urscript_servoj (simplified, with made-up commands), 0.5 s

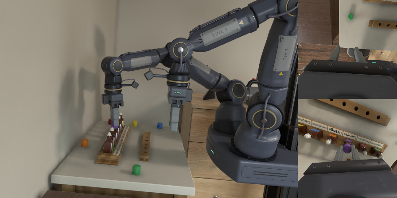R joints -16 68 24 49 -39 85 -162, 570 30 98, -10 -4 -99, -38 92 0, 24. L joints -21 5 -25 114 -20 61 5, 361 279 172, 0 0 -100, -1 -100 0, 46. Torso joints 495. Base. Camera 434 1077 383, 1 -99 -17, -100 -2 8
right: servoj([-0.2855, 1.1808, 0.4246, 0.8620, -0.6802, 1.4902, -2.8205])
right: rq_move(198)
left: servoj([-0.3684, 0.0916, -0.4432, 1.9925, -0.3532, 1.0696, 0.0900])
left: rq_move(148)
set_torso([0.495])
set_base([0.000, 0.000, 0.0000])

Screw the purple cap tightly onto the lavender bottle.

right: servoj([-0.2919, 1.1064, 0.2959, 0.9535, -0.4987, 1.3504, -1.9006])
right: rq_move(221)
left: servoj([-0.3696, 0.0883, -0.4426, 1.9919, -0.3540, 1.0733, 0.0911])
set_base([0.000, 0.000, -0.0001])
